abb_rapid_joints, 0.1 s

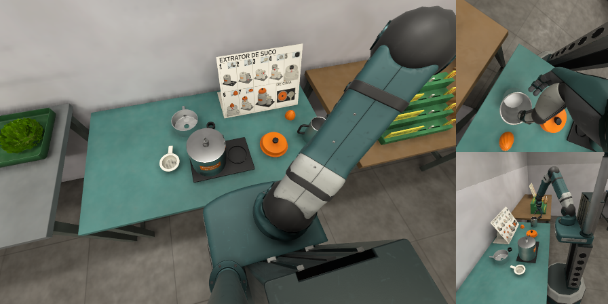R joints 52 33 113 34 142, 365 -372 163, 58 -14 -80, -78 19 -60, 50, tips 15 15 124, 21 79 125, 4 80 125. Torso joints 685. Base. Head -14 63. Camera 2 157 857, 44 -11 -89, -25 -97 0
MoveAbsJ [51.7,33.2,113.2,33.7,142.2], vmax, fine, tool0;
g_MoveTo 49.7;
Set_thumb [15.1,14.7,123.9];
Set_index [21.1,79.1,125.0];
Set_middle [4.1,79.9,125.1];
Set_torso [685.4];
Set_base [0.0,0.0,0.0];
Set_head [-14.2,62.9];

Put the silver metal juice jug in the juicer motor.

MoveAbsJ [51.7,32.6,113.4,34.1,142.2], vmax, fine, tool0;
g_MoveTo 50.1;
Set_thumb [15.3,14.4,124.0];
Set_index [21.1,79.3,125.0];
Set_middle [4.1,79.9,125.5];
Set_torso [675.8];
Set_base [0.1,0.0,0.0];
